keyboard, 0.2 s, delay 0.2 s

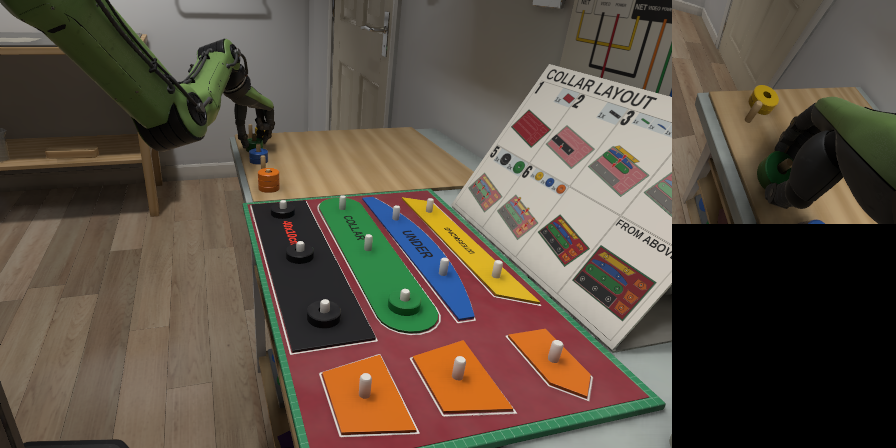R -183 361 1139, 0 100 0, 60 0 80, 36, tips 15 20 125, 24 71 126, 7 72 126, -10 40 66. Base. Camera 397, 2 45 89, 100 -3 0

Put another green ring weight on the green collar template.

> r4 x17 thumb 0 2 0 index 0 -1 0 middle -1 -3 -1 ring 0 0 -1
